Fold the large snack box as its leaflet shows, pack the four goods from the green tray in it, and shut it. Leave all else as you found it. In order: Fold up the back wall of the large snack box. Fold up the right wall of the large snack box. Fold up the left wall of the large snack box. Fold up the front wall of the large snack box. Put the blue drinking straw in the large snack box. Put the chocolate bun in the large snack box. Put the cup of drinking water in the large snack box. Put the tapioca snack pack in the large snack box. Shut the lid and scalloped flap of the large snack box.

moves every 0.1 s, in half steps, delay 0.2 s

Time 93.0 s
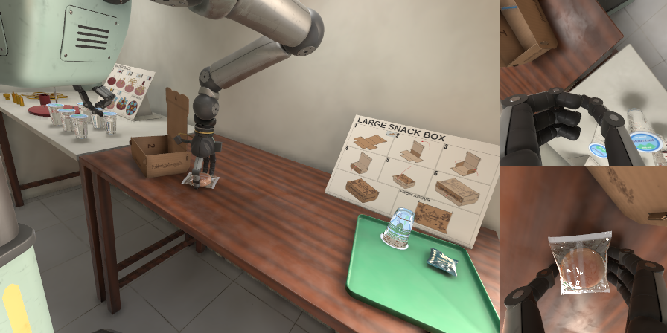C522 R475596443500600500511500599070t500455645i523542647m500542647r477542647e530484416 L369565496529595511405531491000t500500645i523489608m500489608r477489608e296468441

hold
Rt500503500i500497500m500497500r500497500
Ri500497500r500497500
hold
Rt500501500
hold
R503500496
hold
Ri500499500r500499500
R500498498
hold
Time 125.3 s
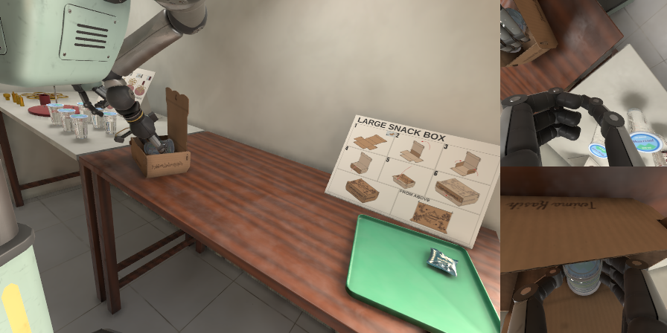C522 R429589478531580550431483570045t500467645i523523646m500530647r477531647e460482439 L369565496529595511405530491000t500500645i523489608m500489608r477489608e296468441

Rt500515496i500496499m500490498
R500496498
hold
hold
hold
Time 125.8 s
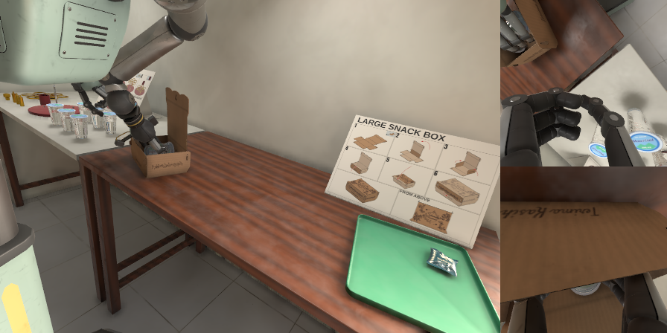C522 R429590478531581550431483570045t500467645i523523646m500530647r477531647e460484439 L369565496529595511405531491000t500500645i523489608m500489608r477489608e296468441

Ri500497499m500490498r500491498
Rt500509498i500502500m500495499r500495499
Rt500499500i500511501m500504500r500503500
Rt500491500i500515501m500509500r500509500
Rt500490500i500516500m500510499r500509499
Rt500489500r500508500
Rt500494500i500505500m500504500r500504500
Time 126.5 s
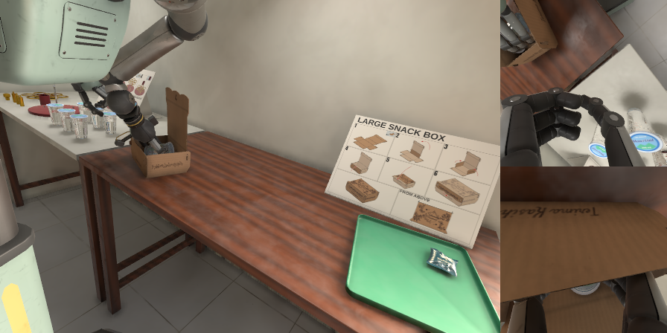C522 R429590478531581551431483570053t500464645i523533647m500535647r477535647e460483439 L369565496529595511405531491000t500500645i523489608m500489608r477489608e296468441

Rt500498500m500501500r500501500
hold
hold
hold
hold
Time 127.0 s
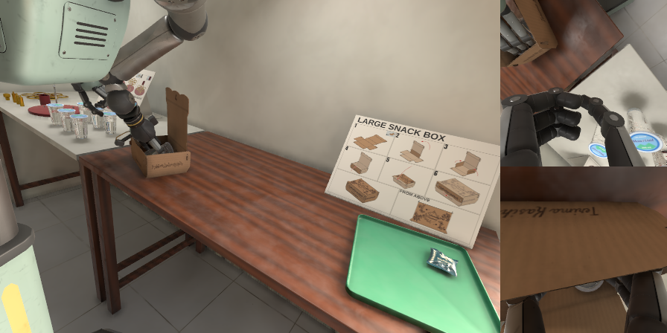C522 R429590478531581551431483570066t500458645i523540647m500541646r477540646e460483439 L369565496529595511405531491000t500500645i523489608m500489608r477489608e296468441

hold
hold
hold
hold
hold
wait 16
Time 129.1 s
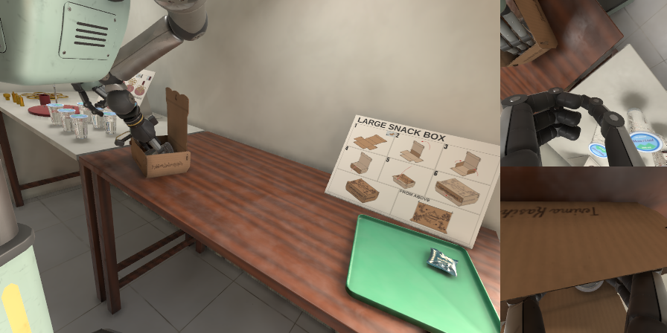C522 R429590478531581550431483570066t500458645i523540647m500541646r477540646e460483439 L369565496529595511405531491000t500500645i523489608m500489608r477489608e296468441

hold
hold
hold
hold
hold
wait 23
